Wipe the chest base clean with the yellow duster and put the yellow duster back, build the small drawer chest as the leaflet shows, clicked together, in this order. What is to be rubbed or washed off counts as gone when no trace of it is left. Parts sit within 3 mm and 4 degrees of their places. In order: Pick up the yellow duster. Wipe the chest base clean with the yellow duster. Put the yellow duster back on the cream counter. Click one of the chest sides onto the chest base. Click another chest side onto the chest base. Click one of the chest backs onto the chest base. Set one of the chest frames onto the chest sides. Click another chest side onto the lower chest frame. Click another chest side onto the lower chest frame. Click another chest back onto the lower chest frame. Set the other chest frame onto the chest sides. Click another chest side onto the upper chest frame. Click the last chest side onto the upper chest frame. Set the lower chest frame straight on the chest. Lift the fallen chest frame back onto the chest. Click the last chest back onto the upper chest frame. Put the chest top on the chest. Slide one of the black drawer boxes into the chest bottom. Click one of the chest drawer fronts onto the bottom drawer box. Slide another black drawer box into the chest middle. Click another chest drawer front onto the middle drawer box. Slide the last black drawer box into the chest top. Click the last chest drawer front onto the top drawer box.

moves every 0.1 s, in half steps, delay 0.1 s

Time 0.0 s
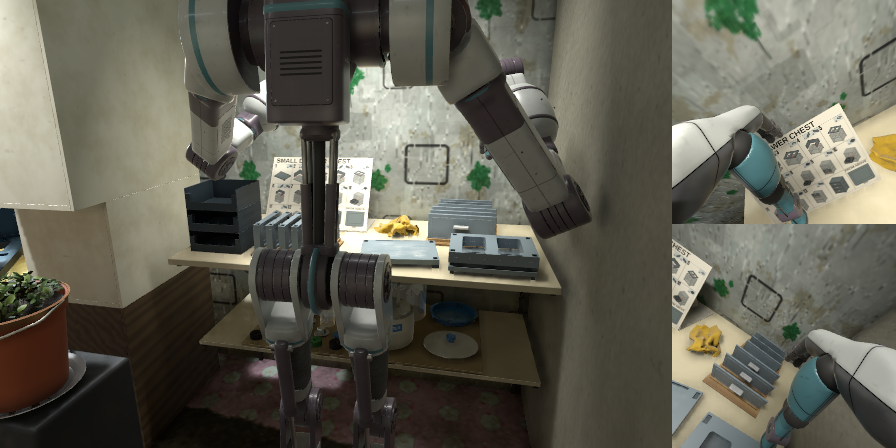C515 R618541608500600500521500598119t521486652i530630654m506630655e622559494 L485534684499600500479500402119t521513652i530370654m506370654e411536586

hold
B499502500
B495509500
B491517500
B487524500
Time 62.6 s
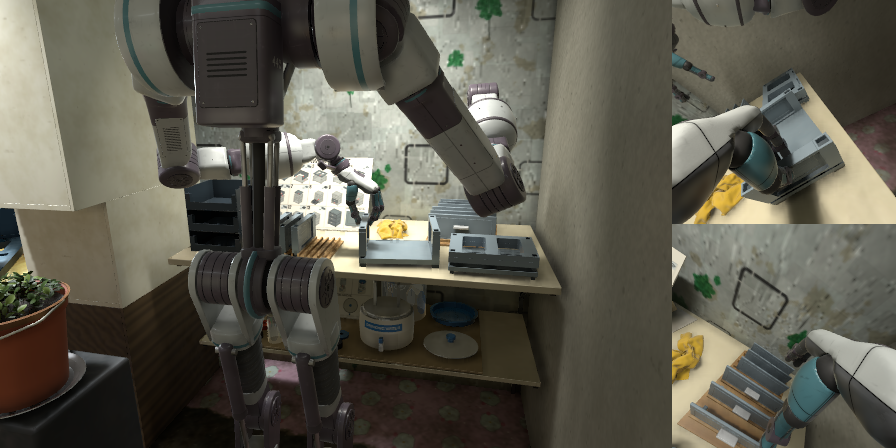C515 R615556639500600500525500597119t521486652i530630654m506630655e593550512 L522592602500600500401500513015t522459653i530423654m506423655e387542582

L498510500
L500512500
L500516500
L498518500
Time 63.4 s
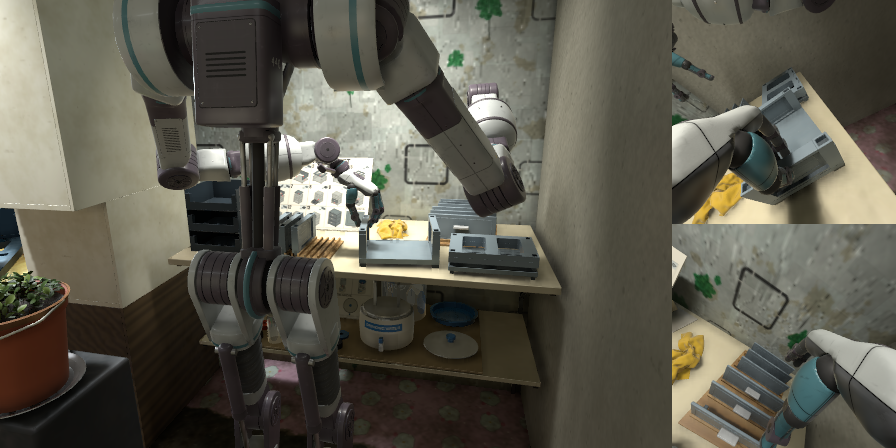C515 R615556639500600500525500597119t521486652i530630654m506630655e593550512 L522594602501600501401501513015t522459653i530424654m506423654e387543581

R507512529t500506501i500493501m500493500 L500506500t500499500i500500501m500500501
R509526551506502499500t500510501i500490501m500490500 L500506502t500501500i500499500m500499500
R511534569508502498500t500511501i500490500m500489500
R512546590512502497500t500511500i500491500m500489500 Li500499499m500499499
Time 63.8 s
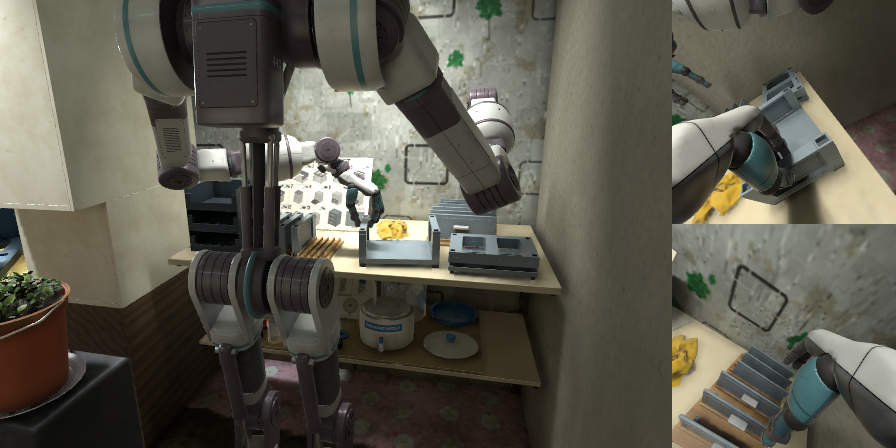C515 R617561648501600503526497597103t522496653i530619655m506620654e591549517 L522594602500600501401500513019t521461653i530422654m506422655e387543581

R516550603516504496500t500511500i500490500m500489500 L498496500t500500499i500499500m500498500
R515558608517504496500t500511500i500489500m500489500 L498484500t500503500i500496500m500496500
R514560606517504494500t500510500i500489500m500489500 L500470500i500496500
R513562598515504494500t500511500i500490500m500489500 L498460499m500498500
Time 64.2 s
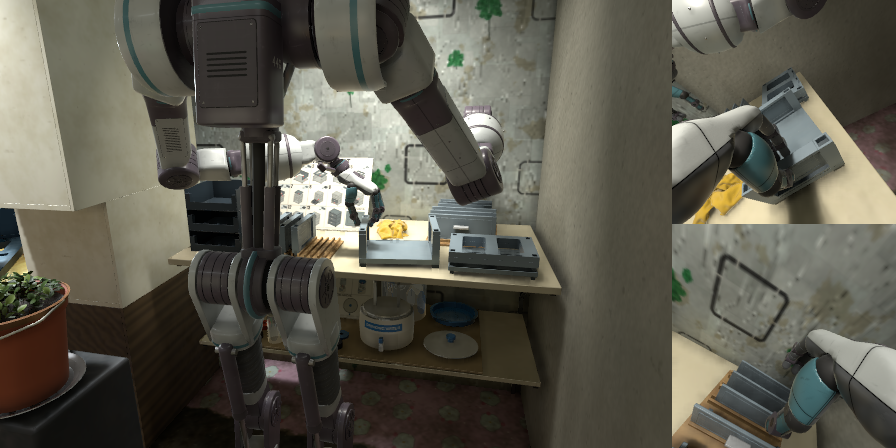C515 R620572670503599512528487595076t522509653i530606655m506607654e584546531 L522591602501600501401501513024t521463653i530419654m506419654e387542582

R511562584513504495500t500510500i500490500m500489500 L493456496t500502500i500499500
R509556560511504495500t500509500i500489500m500489500 L473464484i500501500
R505546538509502496500t500509500i500489500m500489500 L451478469
R500534516t500509500i500489500m500489500 L420492452t500501500
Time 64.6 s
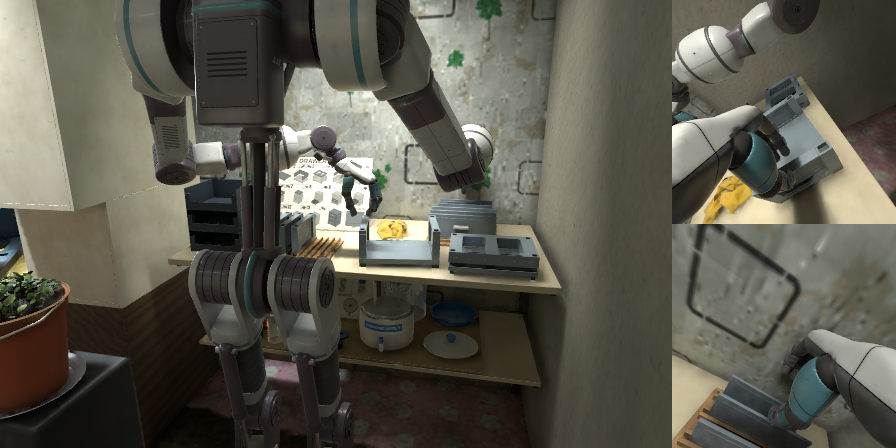C515 R623582684506598520530479593050t522521653i530593655m506589654e579542540 L516584599501600501401501513026t521465653i530418654m506418654e381539582

R498532509t500509500i500489500m500493501 L401498445
R500520506t500510500i500489500m500490500 L388506442
Rt500511500i500494500m500495500 L385510436
Rt500511500i500494500m500495500 L388512433e388460442
